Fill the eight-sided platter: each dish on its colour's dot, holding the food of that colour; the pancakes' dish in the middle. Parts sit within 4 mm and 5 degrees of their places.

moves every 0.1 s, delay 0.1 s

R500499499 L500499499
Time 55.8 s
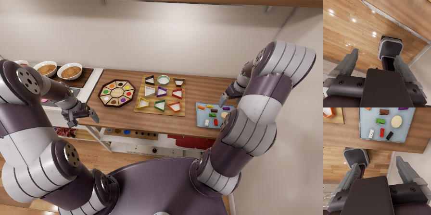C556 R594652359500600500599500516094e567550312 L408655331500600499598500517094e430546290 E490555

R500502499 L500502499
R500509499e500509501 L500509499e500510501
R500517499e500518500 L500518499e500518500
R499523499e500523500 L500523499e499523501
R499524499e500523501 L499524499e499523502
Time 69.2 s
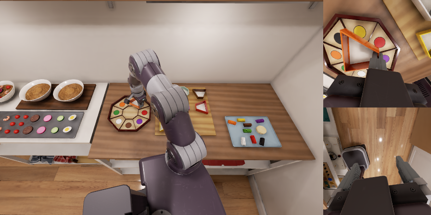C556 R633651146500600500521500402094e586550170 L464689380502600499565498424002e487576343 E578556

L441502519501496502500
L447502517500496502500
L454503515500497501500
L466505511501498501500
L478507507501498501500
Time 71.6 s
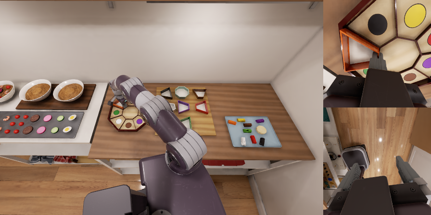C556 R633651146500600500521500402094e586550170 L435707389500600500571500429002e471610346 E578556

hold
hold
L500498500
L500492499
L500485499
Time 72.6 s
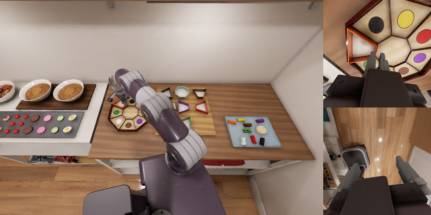C556 R633651146500600500521500402094e586550170 L438697389500600501574501432012e473600345 E578556

L549486499499485499500
L559491499499482499500
L565495500500480499500
L567498499500479499500
L567499499500479499500
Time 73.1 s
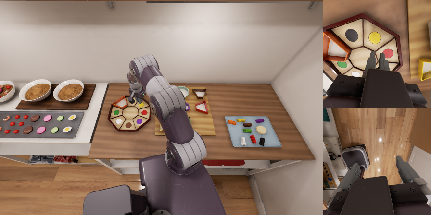C556 R633651146500600500521500402094e586550170 L463692389500600500589501455012e487584348 E578556

L568499499500478499500
L568500499500478499500
L567501499500479499500
L565502500500480499500
L560504499500481498500
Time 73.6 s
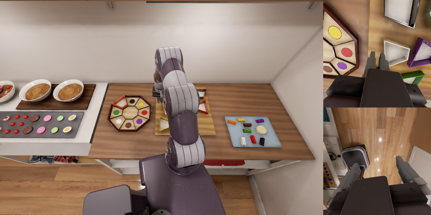C556 R633651146500600500521500402094e586550170 L499692389499600501600501493012e507577351 E578556

L552504500500484498500
L538506499500488499500
L525508499500492499500
L512506500500496499500
L504502500
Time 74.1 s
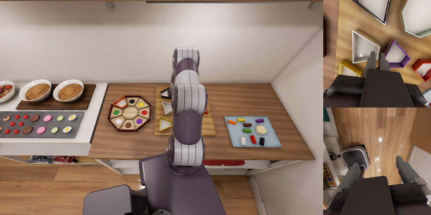C556 R633652146500600500521500402094e585550170 L523696389499600500598501520012e522578353 E578556

hold
hold
hold
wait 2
L498499499
hold
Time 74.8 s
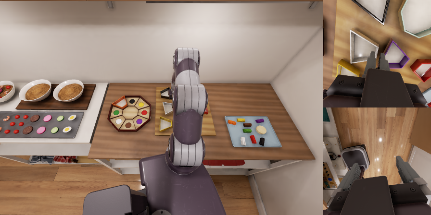C556 R633652146500600500521500402094e585550170 L524696389500600500598500520012e523579353 E578556

hold
hold
L500508497
L500516495500501500500
L500520496
L500520498
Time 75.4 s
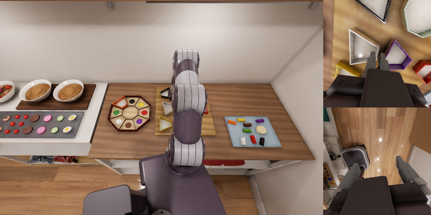C556 R633652146500600500521500402094e585550170 L524699388500600500598500520012e523581354 E578556

L500514499
L499508499500500500488
L499503499
hold
hold
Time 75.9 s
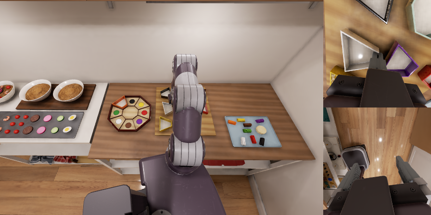C556 R633652146500600500521500402094e585550170 L524706388500600500598500519002e523587356 E578556

hold
L500494499
L500486499
L499477500
L497472499
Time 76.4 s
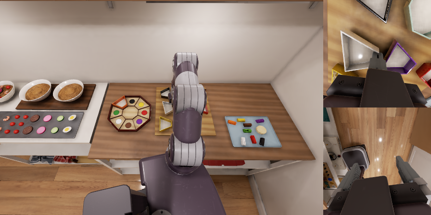C556 R633651146500600500521500402094e585550170 L524702387500600500598500520002e523584355 E578556

L491477497500499500500
L482485495500497500500
L468491493500494500500
L457494491500492500500
L449496488500490500500
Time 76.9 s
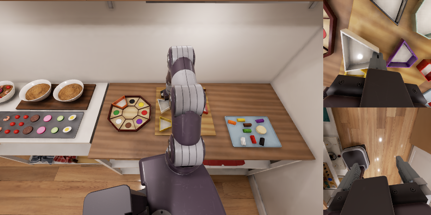C556 R633652146500600500521500402094e585550170 L514694386500600500597500526002e518576351 E578556

L444497487500489500500
L442497487499489501500
L441498487499489501500
L442499486500489501500
L442499487500489501500
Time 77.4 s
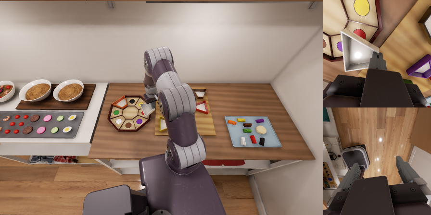C556 R633651146500600500521500402094e586550170 L484693379501600500590499544002e499575347 E578556

L442500487500489501500
L442501487500489501500
L442502486499489501500
L443502487500489501500
L448503488500490501500
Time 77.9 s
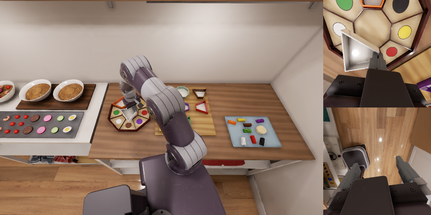C556 R633651146500600500521500402094e586550170 L454693372501600500579499562002e480579340 E578556

L455503490500491502500
L467506493500493502500
L479508495500496501500
L489505497
hold
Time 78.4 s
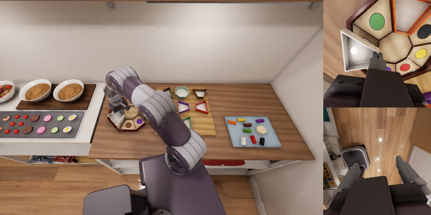C556 R633651146500600500521500402094e586550170 L436697368501600500571499571002e469587336 E578556

hold
L501499500
L501500500
L500505501
L500511501
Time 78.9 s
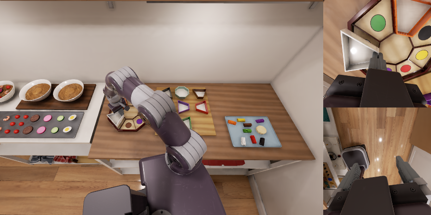C556 R633651146500600500521500402094e586550170 L435697368500600500571500571002e469588336 E578556

L500516501
L500518500
L500514500
L500509500500499501500
L501506499
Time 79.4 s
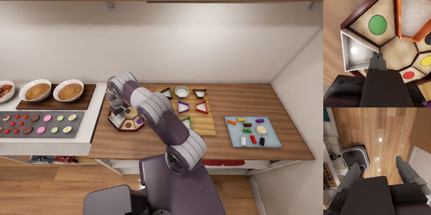C556 R633651146500600500521500402094e586550170 L435705368500600500571500571002e468594337 E578556

L501503499500500500510
hold
L500500500
hold
L501498500
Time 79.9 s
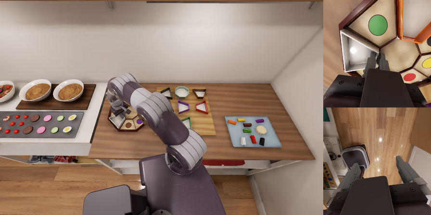C556 R633651146500600500521500402094e586550170 L435707368500600500570500571012e467596337 E578556

L501492499
L501486499
L500480499
L502477499500500500506
L510478498500502500500
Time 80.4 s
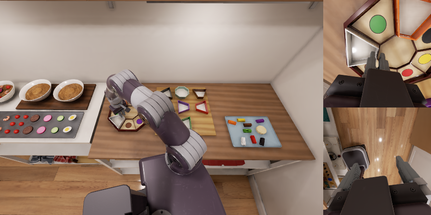C556 R633651146500600500521500402094e586550170 L435700368500600500570500571012e468592337 E578556

L520482497500505500500
L533485495500508500500
L545488493499510500500
L554492491499513500500
L560496490500514499500
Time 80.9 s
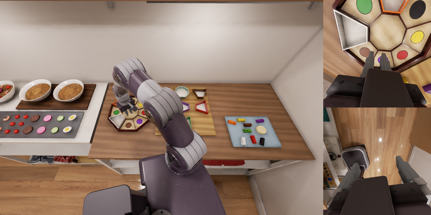C556 R633651146500600500521500402094e586550170 L451692366499600500579501561018e476579336 E578556

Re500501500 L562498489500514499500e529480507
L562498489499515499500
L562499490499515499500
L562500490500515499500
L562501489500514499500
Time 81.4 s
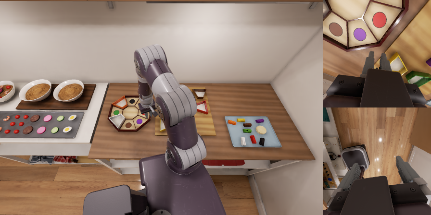C556 R633652146500600500521500402094e586550170 L484691361499600500593501538018e493569339 E578556

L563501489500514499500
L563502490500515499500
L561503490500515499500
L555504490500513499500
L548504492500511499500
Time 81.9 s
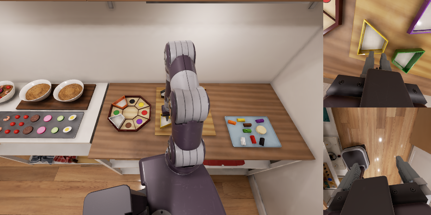C556 R633652146500600500521500402094e585550171 L516693355500600500599500512018e515566342 E578556

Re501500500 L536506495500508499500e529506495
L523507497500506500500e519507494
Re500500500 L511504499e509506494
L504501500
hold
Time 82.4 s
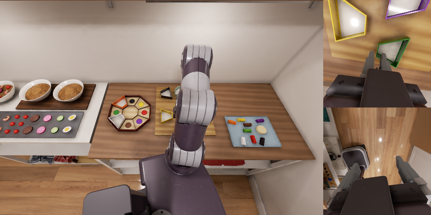C556 R633651146500600500521500402094e585550171 L530695353500600500600500501018e528569341 E578556

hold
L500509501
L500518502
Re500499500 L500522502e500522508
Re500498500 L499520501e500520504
